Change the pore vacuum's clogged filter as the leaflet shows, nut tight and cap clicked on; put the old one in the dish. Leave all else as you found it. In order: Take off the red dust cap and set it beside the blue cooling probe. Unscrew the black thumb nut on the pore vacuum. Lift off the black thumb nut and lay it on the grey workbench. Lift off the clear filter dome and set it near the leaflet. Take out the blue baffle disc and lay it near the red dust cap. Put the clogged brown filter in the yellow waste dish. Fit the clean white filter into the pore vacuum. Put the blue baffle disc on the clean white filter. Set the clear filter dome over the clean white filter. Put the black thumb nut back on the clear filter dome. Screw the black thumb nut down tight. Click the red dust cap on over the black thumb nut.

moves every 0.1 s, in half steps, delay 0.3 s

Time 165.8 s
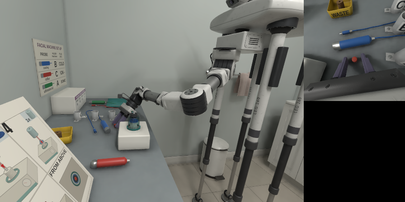C515 R452591439442573464448500585040e541537388

hold
hold
hold
hold
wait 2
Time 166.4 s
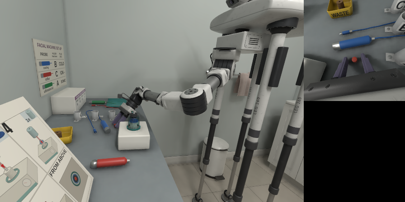C515 R452590439442573464448500585025e541537388

hold
R500498500
R500486500
R502470499
R506448491
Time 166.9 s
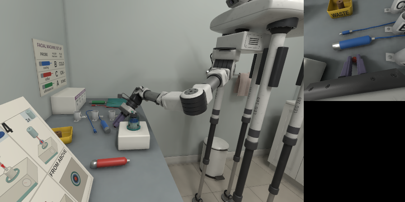C515 R452590439442573464448500585015e541537388

R515428480
R530420463
R543422446
R549426437
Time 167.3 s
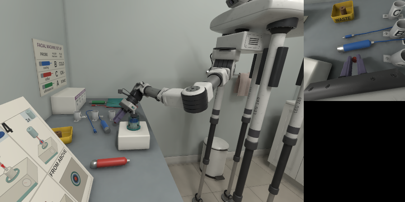C515 R454579437441573464448500586015e543532385

R549426437
R549426437500498500500
R551426436e574456459
R551426436
